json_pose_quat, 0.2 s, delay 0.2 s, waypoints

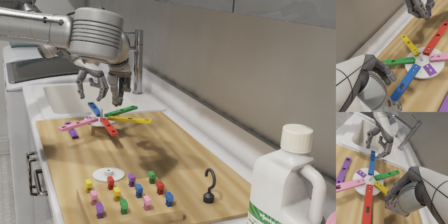R 566 -78 163, 1 0 -100, 50 87 1, 0, tips 18 45 134, 26 55 136, 7 54 134, -11 45 66. L 542 156 121, -6 -1 -100, -89 45 4, 46, tips 13 -19 134, 26 -81 135, 7 -81 135, -11 -43 70. Base. Camera 146 -1330 541, 42 86 -30, 90 -42 4
{"right": {"position": [0.566, -0.078, 0.163], "rotation": [0.003, 0.258, 0.966, 0.002], "gripper": 0.000, "thumb": [0.018, 0.045, 0.134], "index": [0.026, 0.055, 0.136], "middle": [0.007, 0.054, 0.134], "ring": [-0.011, 0.045, 0.066]}, "left": {"position": [0.542, 0.156, 0.121], "rotation": [0.028, 0.524, -0.851, -0.009], "gripper": 0.046, "thumb": [0.013, -0.019, 0.134], "index": [0.026, -0.081, 0.135], "middle": [0.007, -0.081, 0.135], "ring": [-0.011, -0.043, 0.070]}, "base": [0.000, 0.000, 0.000]}

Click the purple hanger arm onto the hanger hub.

{"right": {"position": [0.567, -0.079, 0.162], "rotation": [0.003, 0.261, 0.965, 0.001], "thumb": [0.018, 0.047, 0.133], "index": [0.025, 0.053, 0.134], "middle": [0.007, 0.053, 0.135]}, "left": {"position": [0.530, 0.152, 0.118], "rotation": [0.038, 0.396, -0.917, -0.025], "thumb": [0.013, -0.020, 0.134], "index": [0.025, -0.081, 0.135], "ring": [-0.011, -0.043, 0.071]}}
